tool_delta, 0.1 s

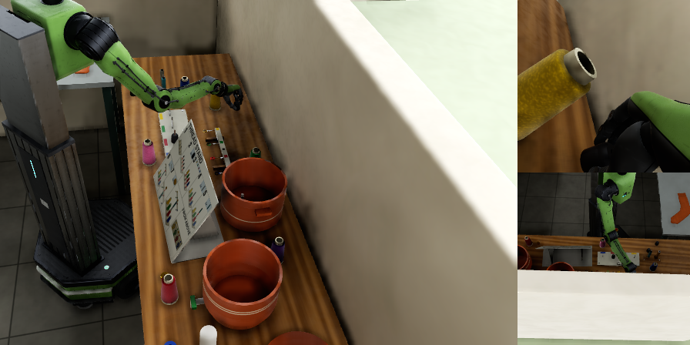R 17 1265 1781, 42 91 1, 43 -21 88, 23, tips 15 27 124, 24 65 125, 6 65 125, -10 40 62. Camera 1316, 6 69 72, 100 -9 0

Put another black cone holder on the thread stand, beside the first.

R491504477500500500485t501517496i499492498m500491497r500500497
